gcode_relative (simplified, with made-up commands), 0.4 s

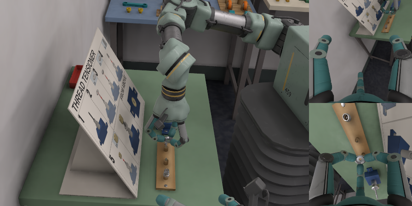R 465 24 60, 0 0 -100, 47 -88 0, 21, tips 0 -19 132, 16 9 132, -16 8 132. L 514 415 207, 45 -77 -44, -85 -52 4, 142, tips 0 82 147, 71 -41 147, -71 -41 147. Base. Camera 679 816 742, -17 -81 -56, -98 17 5

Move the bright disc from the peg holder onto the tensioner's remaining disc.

T1 G91 G1 X-9.4 Y-51.9 Z24.4 A0.0 B-0.1 C16.6 S6.2
